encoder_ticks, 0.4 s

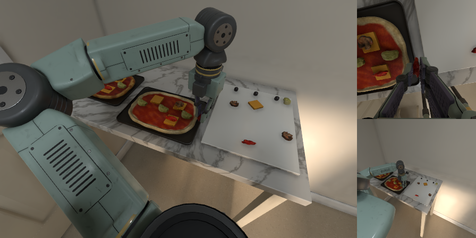R joints -70 111 69 119 61 96 -33, 600 26 77, 0 -1 -100, -37 -93 1, 13. Torso joints 568. Base. Head 13 47. Camera 234 18 437, 66 15 -73, 23 -97 0
1251,3311,2838,3406,2745,3142,1670,13,568,0,0,2048,2197,2584

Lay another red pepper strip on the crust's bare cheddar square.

1201,3320,2893,3303,2777,3140,1353,11,568,0,0,2048,2196,2584
